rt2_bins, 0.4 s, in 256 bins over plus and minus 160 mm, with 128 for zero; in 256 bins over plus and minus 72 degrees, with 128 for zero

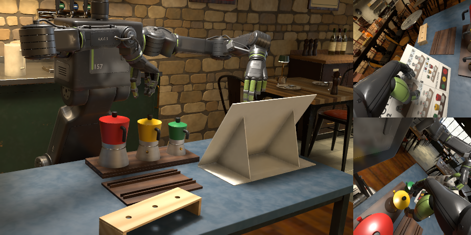R 250 41 258, 0 1 -100, -18 98 1, 39, tips 15 19 124, 24 74 125, 7 74 125, -10 40 66, -21 39 59. L 454 355 250, -1 0 -100, -64 77 1, 39, tips 15 -20 124, 23 -74 125, 6 -74 125, -10 -40 66, -21 -39 60. Base. Camera 1456 -806 567, -74 62 -26, 63 78 6

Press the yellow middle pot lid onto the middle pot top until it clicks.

0 128 118 142 128 128 128 151 128 128 128 128 128 128 128 128 128 128 128 128 128 128 128 128 128 128 128 128 128 150 128 128 128 128 128 128 128 128 128 128 128 128 128 128 128 128 128 128
